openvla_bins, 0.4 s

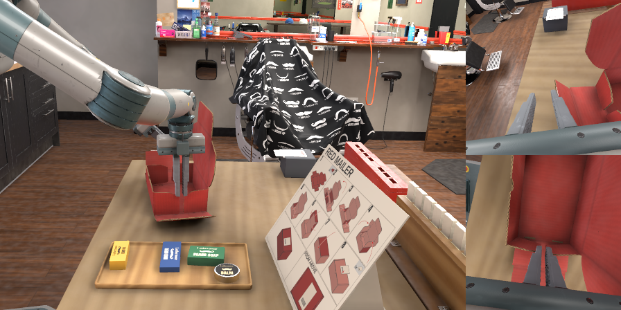R -148 104 1347, -3 95 30, 97 -5 25, 9. L -217 -24 1714, 65 62 43, 25 36 -90, 35. Base. Camera 594, 3 -95 -31

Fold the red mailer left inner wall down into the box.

128 128 128 128 128 128 24 142 103 70 158 126 137 123 128 128 128
